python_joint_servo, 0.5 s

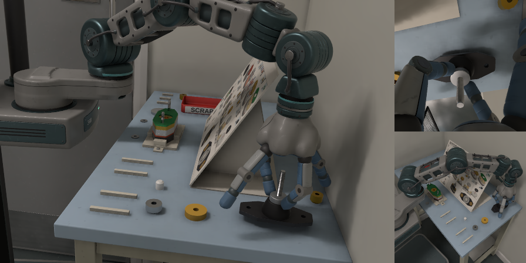R joints -6 51 56 51 0 73 19, 594 -352 62, 0 0 -100, 43 -90 0, 28, tips 0 -24 157, 113 0 147, 0 22 157, -115 0 145. Torso joints 595. Base. Camera 395 -987 430, 6 93 -37, 100 -3 7
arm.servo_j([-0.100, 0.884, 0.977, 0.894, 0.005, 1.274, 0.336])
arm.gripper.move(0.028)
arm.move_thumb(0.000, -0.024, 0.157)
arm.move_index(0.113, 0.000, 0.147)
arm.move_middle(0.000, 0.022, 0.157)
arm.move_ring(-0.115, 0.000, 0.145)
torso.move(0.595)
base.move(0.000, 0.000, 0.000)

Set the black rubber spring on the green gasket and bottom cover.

arm.servo_j([-0.076, 0.868, 0.824, 0.827, 0.021, 1.490, 0.353])
arm.gripper.move(0.012)
arm.move_thumb(0.000, -0.015, 0.153)
arm.move_index(0.106, 0.000, 0.151)
arm.move_middle(0.000, 0.009, 0.151)
arm.move_ring(-0.105, 0.000, 0.152)
torso.move(0.596)
